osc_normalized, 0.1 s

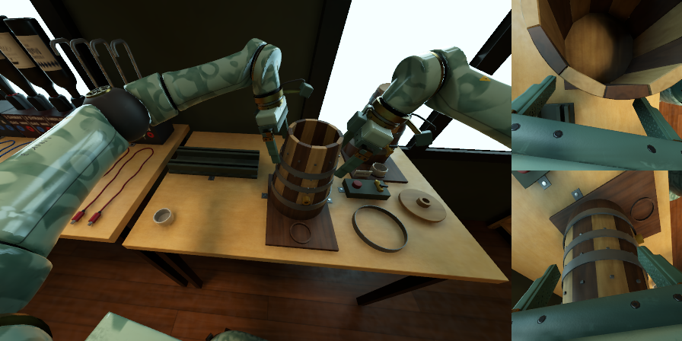R 573 -110 223, 5 31 -95, -100 10 -2, 110. L 587 50 219, -3 -31 -95, -100 8 0, 110. Base. Head 15 45. Camera 189 20 515, 68 18 -71, 25 -97 0

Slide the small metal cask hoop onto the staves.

[0.001, -0.006, 0.158, 0.000, 0.000, 0.000, -1.00, -0.003, 0.007, 0.132, -0.007, -0.002, 0.000, -0.99, 0.000, 0.000, 0.000, 0.000, 0.000]
